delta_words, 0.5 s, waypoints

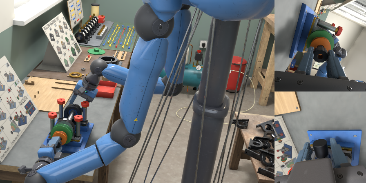R -205 755 1443, -42 91 3, 90 42 -7, 47. L -230 759 1145, 8 0 100, -19 -98 2, 33. Base. Camera 832, 4 41 91, 100 -9 0

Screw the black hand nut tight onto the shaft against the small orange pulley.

R right 0 tipaway 0 close 40 L right 0 close 33 B500500500
